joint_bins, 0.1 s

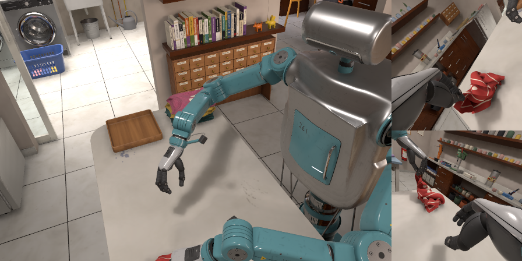R joints 56 45 -54 100 55 -49 37, 570 -152 122, 4 37 -93, 96 25 14, 39, tips 15 20 125, 22 74 125, 4 74 125. L joints 66 27 -51 74 52 -58 5, 665 155 139, 12 -5 -99, -87 48 -13, 0, tips 12 -52 121, 21 -44 123, 2 -52 126. Torso joints 303. Base. Camera 757 537 899, -30 -73 -61, -90 43 -7

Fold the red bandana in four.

128 128 128 128 128 128 128 104 128 128 128 128 128 128 128 128 128 128 128 128 128 128 128 128 0 128 128 128 128 128 128 128 128 128 128 128 128 128
